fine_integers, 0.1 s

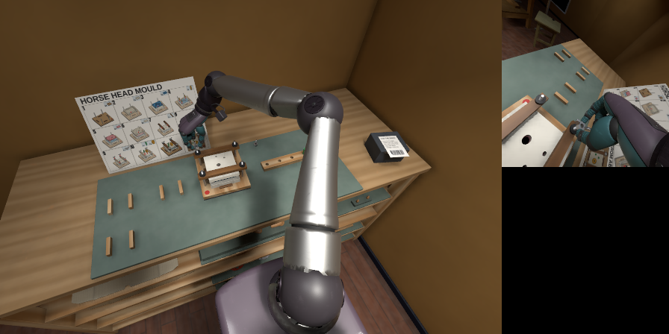R 625 131 148, 1 0 -100, -10 99 -1, 5, tips 16 33 124, 15 61 125, 7 44 68, -10 41 60, -21 40 55. Base. Camera 15 129 751, 59 -20 -78, -32 -95 0
62526,13070,14803,-1598,31295,-83,457,1589,3280,12429,1547,6096,12541,672,4378,6782,-974,4083,6001,-2150,4025,5477,0,0,0

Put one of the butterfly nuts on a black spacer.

62517,13039,14126,-1491,31247,-122,0,1683,3697,12321,1607,5600,12390,668,4381,6818,-984,4103,5983,-2127,4022,5522,3,-7,1
